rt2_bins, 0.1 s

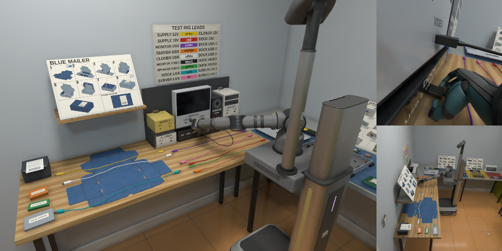R 641 134 19, 58 -5 -81, -7 -100 1, 18, tips 11 18 91, 14 60 92, 5 38 54. Base. Camera -615 1004 753, 78 -48 -40, -52 -85 -1

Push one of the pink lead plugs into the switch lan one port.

0 128 128 128 128 128 128 193 128 128 128 128 128 128 128 128 129 128 128 128
